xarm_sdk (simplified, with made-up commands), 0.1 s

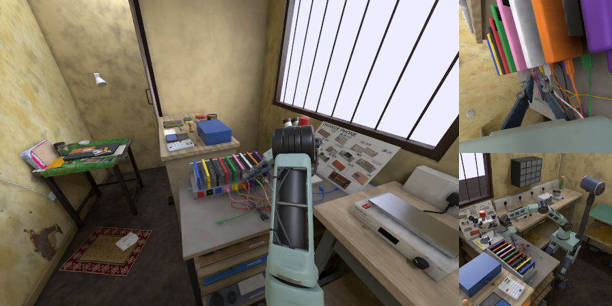R 558 -173 925, 23 74 -63, 1 -64 -76, 12. Base. Camera 6 106 1391, 83 -27 -48, -31 -95 0
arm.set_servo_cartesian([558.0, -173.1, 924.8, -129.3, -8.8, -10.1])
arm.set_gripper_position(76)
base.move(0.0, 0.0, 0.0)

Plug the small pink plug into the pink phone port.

arm.set_servo_cartesian([562.7, -172.6, 924.3, -129.3, -8.9, -10.1])
arm.set_gripper_position(0)
base.move(0.1, 0.0, 0.0)
